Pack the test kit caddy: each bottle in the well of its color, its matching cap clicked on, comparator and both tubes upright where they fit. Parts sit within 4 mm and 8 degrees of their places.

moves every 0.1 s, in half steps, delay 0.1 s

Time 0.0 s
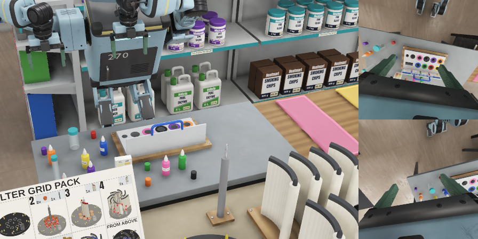C533 R375720670501600500595499531110e313677716 L454705673500600500595500531110e517668715

hold
B504498501
B515494502
B528488503
B541483505
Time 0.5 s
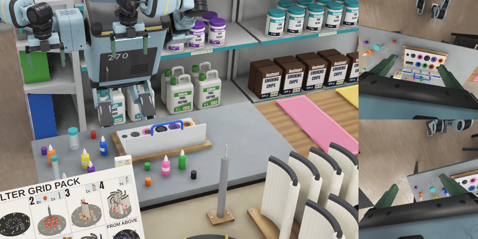C533 R375720665501600499595500531110e313677709 L455705668500600499595500532110e517667709

B549479507
B552478507
B551478506
B545481505
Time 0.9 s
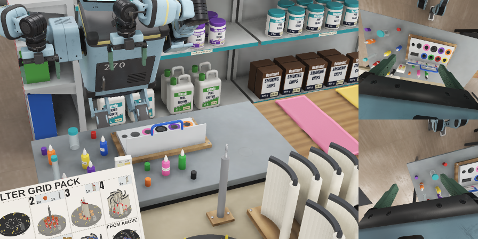C533 R375720641501600500594499533110e313677689 L455705646500600500594500534110e517668692

B535486505
B522491503
hold
hold
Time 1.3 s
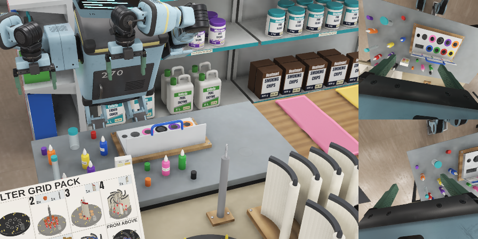C533 R376721625501600501594499534110e313677670 L455706631500600500594500535110e517668675

hold
hold
hold
hold
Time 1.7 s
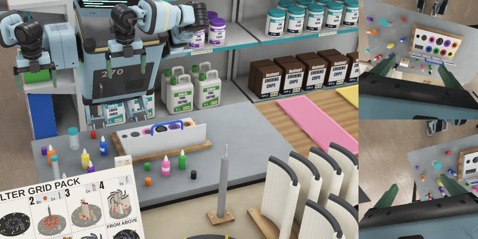C533 R376720627501600500594499534110e313677671 L455705633500600500594500535110e517667676

hold
hold
hold
hold
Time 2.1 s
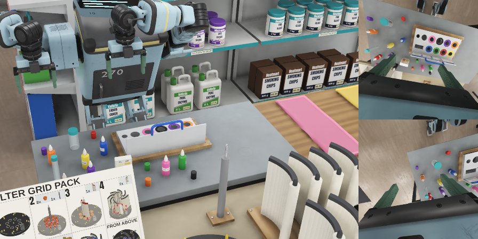C533 R376720627501600500594499534110e313677670 L455705632500600500594500535110e517668676

R498504499500500500494
R494512501499500502500
R488530499499500502494
R481548499
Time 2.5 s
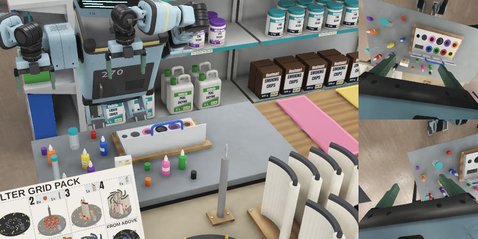C533 R375722627500600500594500534100e312678670 L455705632500600500594500535110e517668676

R472570497500500500494
R468584497e465608490
R478588499500500500494e477590494
R496582502e490538503
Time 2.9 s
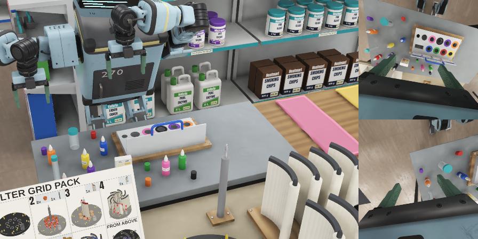C533 R369738627500600500594500534088e306695668 L455705632500600500594500535110e517668676

R515560503499500502494e502498497
R529542504e510478485
R538532502500500500494
R548530502
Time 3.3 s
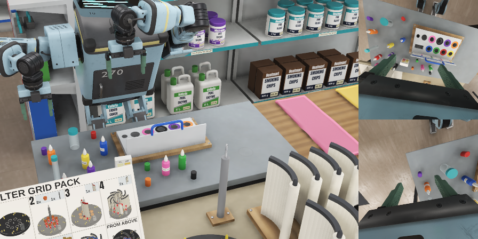C533 R374751628500600500594500534076e307695666 L455705632500600500594500535110e517668676

R561526504500498500494
R570526506
R578528504501500498494
R584532506
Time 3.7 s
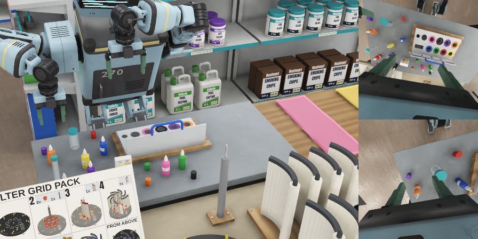C533 R386757628499600500594501535064e317681658 L455705632500600500594500535110e516668676

R575532505500500497494
R560526506
R535516503500500497496
R517508500
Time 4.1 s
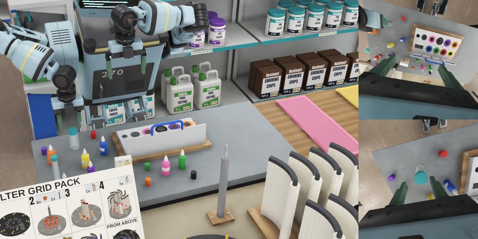C533 R401763629500600500594500535054e336671644 L455705632500600500594500535110e517668676

hold
R501500498
hold
R500500500
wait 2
R499506502
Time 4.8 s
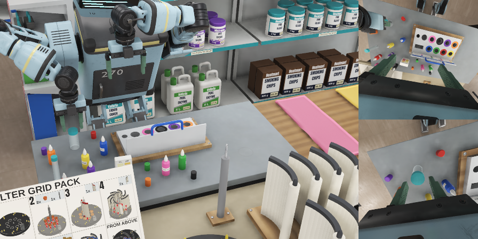C533 R402764629500600500594500535054e336671644 L455705632500600500594500535110e517668676

R498516503
R497528505
R499536504500500500494
R500530503
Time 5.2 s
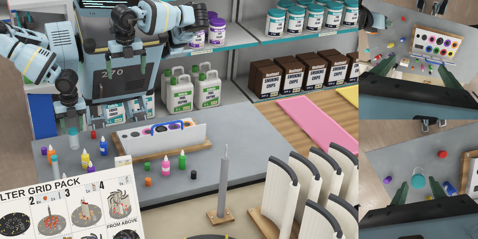C533 R402769630500600500594500535048e338673642 L455705632500600500594500535110e517668676

R500518500500500500494
R500508500
hold
hold
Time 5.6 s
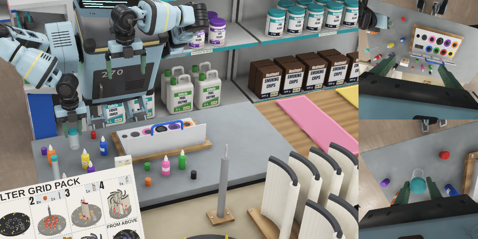C533 R402772630500600500594500535042e339673640 L455705632500600500594500535110e517668676

R500500500500500500494
hold
R500500500500500500494
hold
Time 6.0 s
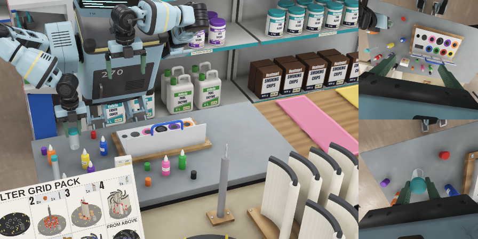C533 R402772630500600500594500535036e339673640 L455705632500600500594500535110e517668676

R500500500500500500494
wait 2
R500498500 L508508496500498500494
R500492500 L517518490500496500500
R500480500 L534538480498490499500
R500468500 L551556470496484499494
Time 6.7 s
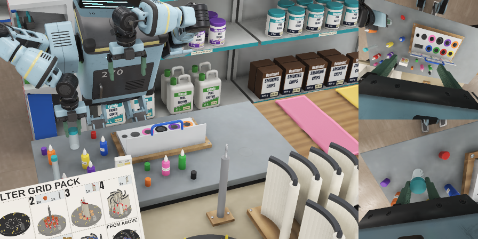C533 R402771630500600500594500535035e338673641 L457707631500600500593500536104e518669676

R500458500 L563568464496482499500
R500452500 L568572463497480498494e543530499
R500452500 L567572464497480498500e539526501
R499452502 L566572463497480498494
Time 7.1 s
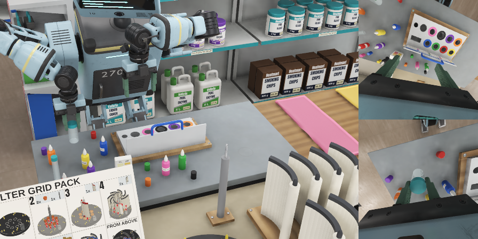C533 R402763630500600500594500535035e335671645 L469721624501600497588500548092e527675675

R500450500 L566572463497482498500
R500452500 L567572462497482498494
R500452500 L567570462497480498500
R500452500 L566570463497480498494
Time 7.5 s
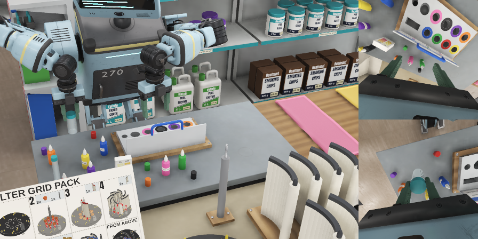C533 R402752630500600500594499535035e333668650 L484736615503600496580500560080e535683674

R500452500 L567572464496480495500e518536496
R500452500 L566572463496482495494e514532498
R500456500 L562568465497482498500e511532495
R500464500 L554562469497484498494
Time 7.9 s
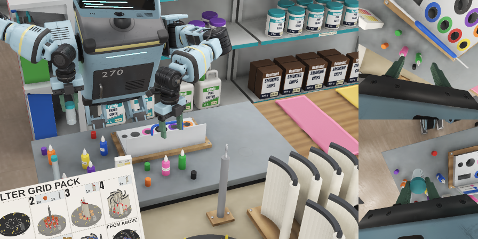C533 R402741630500600500594500535035e331666654 L498752607507600494570500571068e539691673

R500478500 L536544481498490499500
R500490500 L519526491498496499494
L506508495498498499500
R500498500 L501502498500500500494
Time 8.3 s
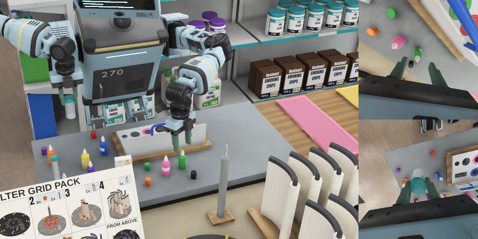C533 R402736630500600500594500535035e330665656 L507762602508599493564500577056e540697672

L498500499500500500500
L499500502500500500495
hold
hold
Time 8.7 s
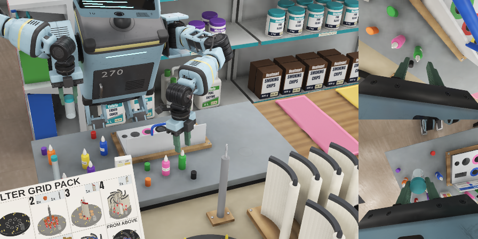C533 R402735630500600500594500535035e331665656 L506762602508599493564500577045e540697672

Re507488507
Re513476516
Re516470519
R494500501
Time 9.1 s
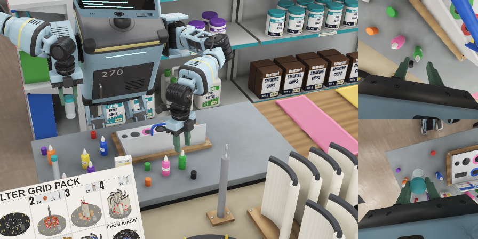C533 R402736630500600500594500535035e332662657 L506762602508599493564500577045e540697672

R486502500
R462502498e468518517
R435502495
R409504494e422562540
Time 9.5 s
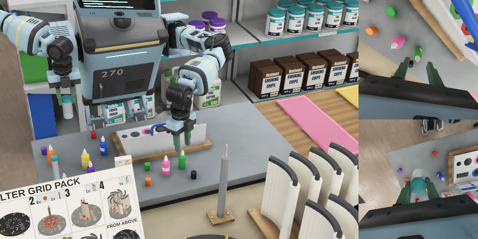C533 R396736630501600500594499535035e325665662 L507762602508599493564500577045e540697672

R391506494e415580550
R403504495
R427504495
R441504497 L501500498
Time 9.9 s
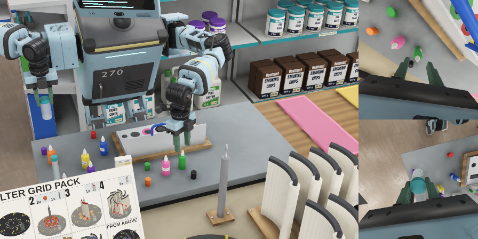C533 R376737629502600500594499535035e309683671 L506762602508599493564500577045e540697672

R445502498e468570517
R445506495e475550524
R444516492e485512538
R444522492
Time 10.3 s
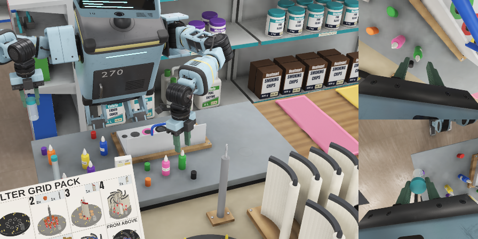C533 R366738628501600500594499535035e304693675 L506762602508599493564500577045e540697672

R458540487
R476568478
R500586473
R520586475
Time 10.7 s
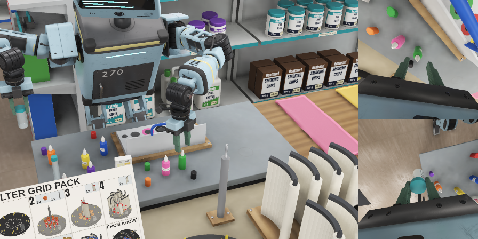C533 R357747626500600500594500535035e303692681 L506762602508599493564500577045e540697672

R545560488
R569526503
R582498512
R586486517e543634408
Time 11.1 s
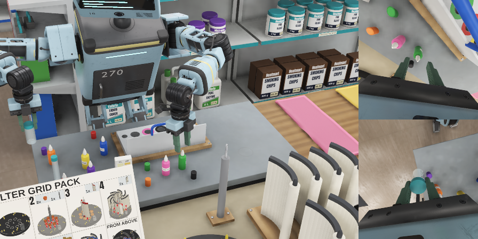C533 R366760623500600500594500535035e304705669 L506762602508599493564500577045e540697672

R588482518e563608405
R597482520e581580400
R605488525500500500500e599566399
R608492528e606542406
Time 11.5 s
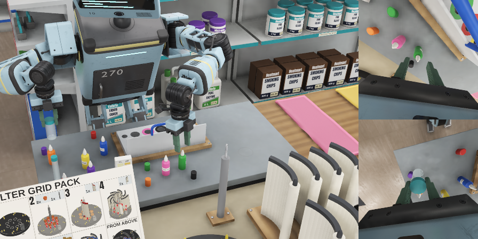C533 R388757627500600500594500535035e322732643 L506762602508599493564500577045e540697672

R607496529e605514418
R608498531e608500427
R608498531e611498437
R610498529e619496447
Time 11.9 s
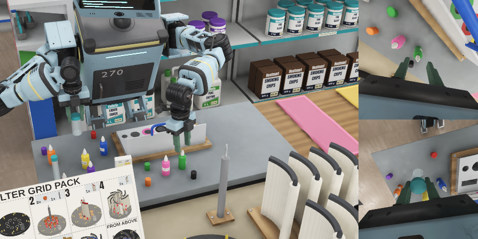C533 R412756634499600500594501535035e346734626 L506762602508599493564500577045e540697672

R609500526e621498458
R611500523e618496469
R611502520e616488479
R610506517e600466483
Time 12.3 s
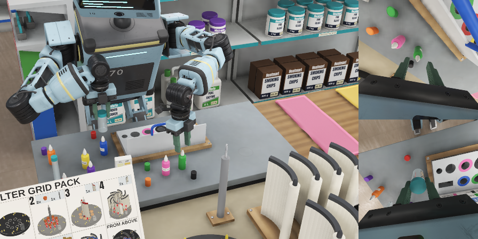C533 R436756639499600500594501535035e373732618 L506762602508599493564500577045e540697672

R604510515e583446488
R588516514e562444492
R565520512500500497505e546456498
R535516506e523472499
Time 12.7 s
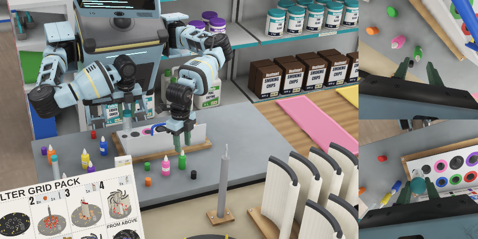C533 R455758642499600500594501535035e386723616 L506762602508599493564500577045e540697672

R514510500501500498500e506484499
hold
hold
hold
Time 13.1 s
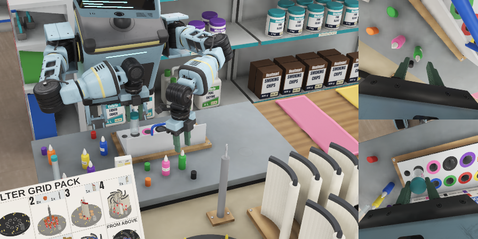C533 R460761642500600500594500535035e389719616 L506762602508599493564500577045e540697672

hold
hold
R500502503e498492499 L501512498
R501502506e498484499 L500526497
R501504506e498484499 L500548497
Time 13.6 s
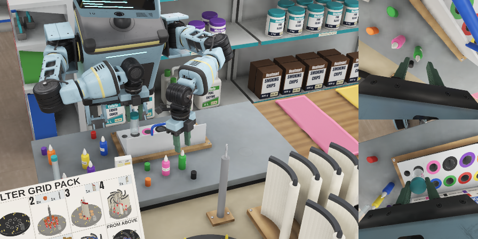C533 R460761643500600500594500535035e389718616 L507764602508599493564500577045e540699672

R499506504e500488500 L501562498
R500516503e500500500 L500556500
R502524501e496510499 L500532500500500500494
R500534500 L500514500
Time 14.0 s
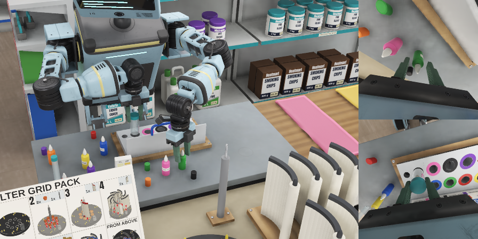C533 R460763644500600500594500535035e389716616 L507774601508599494564500577045e540703670

R499538502 L500504500500500500494
R500530500
R500520500 L500500500500500500494
hold
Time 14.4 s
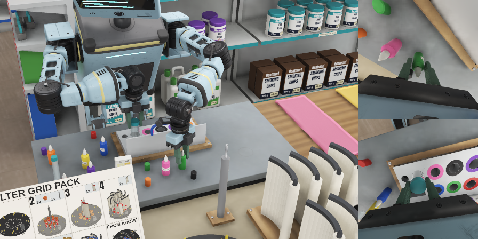C533 R460770644500600500594500535035e388721616 L506776601508599494564500577027e539704670

R500502500500500500511 L500500500500500500494
hold
L500500500500500500494
hold
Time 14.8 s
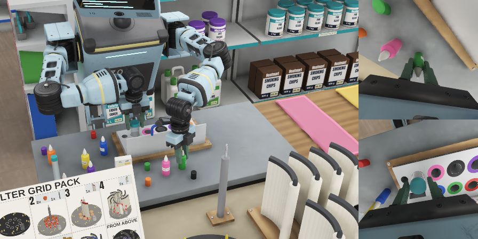C533 R460771644500600500594500535046e388721616 L506776601508599494564500577026e539704670

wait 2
R500486500 L500490500
R498470499 L500476503
R495444497 L497450508500504500500
R487426488 L493426517500508500500
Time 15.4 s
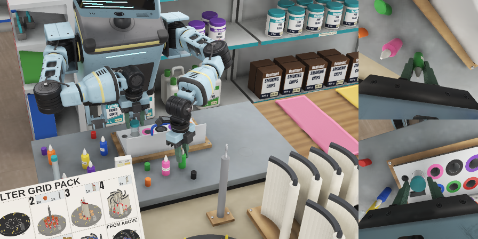C533 R460767644500600500594500535046e388718616 L506773602508599494564500577026e540701671

R466438466 L487412528500510500500e515446523
R443464445500500500494 L483406534500514500500e513442524
R427482431 L482404536502516501500e513446526
R422490423500500500495 L482406539502516501500e512450528
